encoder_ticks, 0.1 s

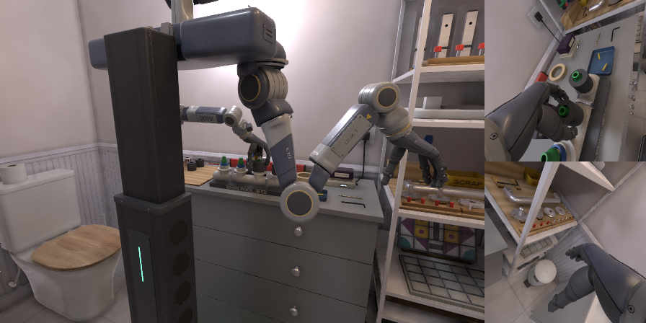R joints 103 29 -30 118 22 -105 1, 209 -565 188, 0 1 -100, 50 -87 -1, 96, tips 15 -12 123, 21 106 124, 4 106 125, -13 107 122, -28 104 102. L joints 24 73 -97 106 43 -63 53, 434 -37 123, -1 -1 -100, -79 61 0, 59, tips 15 -10 125, 24 -84 126, 6 -83 126, -10 -41 66, -21 -40 59. Torso joints 681. Base. Camera -524 -485 388, 85 47 -24, 48 -88 -1
3221,2374,1710,3395,2296,854,2060,96,15,-12,123,21,106,124,4,106,125,-13,107,122,-28,104,102,2322,2877,943,3249,2537,1332,2652,59,15,-10,125,24,-84,126,6,-83,126,-10,-41,66,-21,-40,59,681,0,0,2048

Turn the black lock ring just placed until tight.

3221,2374,1710,3394,2296,854,2061,96,15,-12,123,21,106,124,4,106,125,-13,107,122,-28,104,102,2209,2834,981,3234,2419,1080,2965,59,15,-9,125,23,-84,126,6,-84,126,-10,-41,65,-21,-40,59,681,0,0,2048
